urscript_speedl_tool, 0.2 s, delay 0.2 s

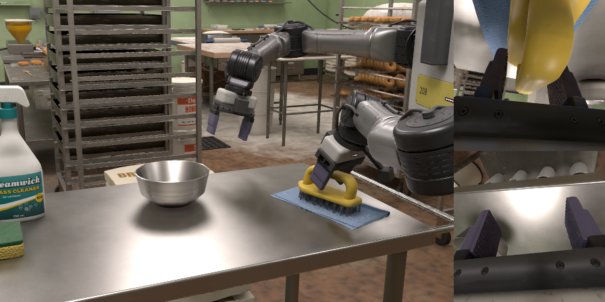R 5 320 1363, -24 97 -9, 90 26 35, 80. L 219 357 1101, -29 88 37, -79 0 -61, 50. Base. Camera 423, 0 26 96, 100 -1 0

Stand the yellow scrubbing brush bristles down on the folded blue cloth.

speedl(in_tool([0.000, 0.000, 0.000, 0.00, 0.00, 0.00]), a=5) # right
rq_move(38) # right
speedl(in_tool([-0.086, 0.033, -0.196, 0.02, 0.57, 0.04]), a=5) # left
rq_move(98) # left
set_base([0.000, 0.000, 0.00])
